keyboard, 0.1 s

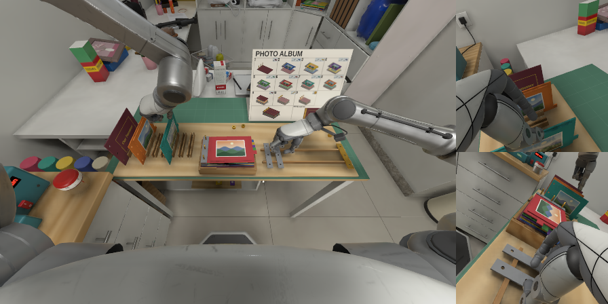R 207 496 344, -13 98 -12, -99 -13 2, 11, tips 17 31 122, 18 70 124, 7 47 80, -11 44 71. L -232 380 425, -1 93 37, 100 1 0, 5, tips 16 -36 134, 17 -66 135, 7 -47 80, -11 -43 71. Base. Head 0 55. Camera 541, 0 82 57, 100 0 0

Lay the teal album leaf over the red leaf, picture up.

R> f6 L> d1 f6 x1
